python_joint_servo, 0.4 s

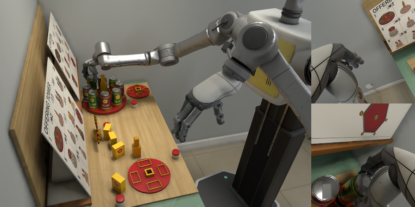R joints 25 45 -4 65 12 -75 63, 629 -704 140, -1 1 -100, 40 -92 -1, 46, tips 13 19 134, 26 80 135, 7 81 135, -11 47 61. L joints 61 62 -27 133 68 -108 69, 572 238 515, 0 0 -100, -100 0 0, 104, tips 9 10 133, 25 -112 135, 7 -113 135, -11 -113 131. Torso joints 817. Base. Camera 907 649 948, -37 -72 -59, -90 43 4
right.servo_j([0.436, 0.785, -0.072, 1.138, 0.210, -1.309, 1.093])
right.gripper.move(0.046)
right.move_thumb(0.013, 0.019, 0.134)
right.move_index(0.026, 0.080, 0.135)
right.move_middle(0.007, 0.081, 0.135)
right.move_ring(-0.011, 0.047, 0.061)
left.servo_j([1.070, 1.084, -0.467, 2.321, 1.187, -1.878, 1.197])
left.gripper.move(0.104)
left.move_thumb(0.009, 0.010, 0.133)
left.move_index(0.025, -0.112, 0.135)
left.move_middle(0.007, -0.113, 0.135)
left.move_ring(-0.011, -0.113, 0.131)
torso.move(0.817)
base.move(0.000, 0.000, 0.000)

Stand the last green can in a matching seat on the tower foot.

right.servo_j([0.433, 0.778, -0.076, 1.125, 0.202, -1.291, 1.099])
right.gripper.move(0.031)
right.move_thumb(0.012, 0.039, 0.130)
right.move_index(0.025, 0.070, 0.133)
right.move_middle(0.007, 0.071, 0.132)
right.move_ring(-0.011, 0.046, 0.061)
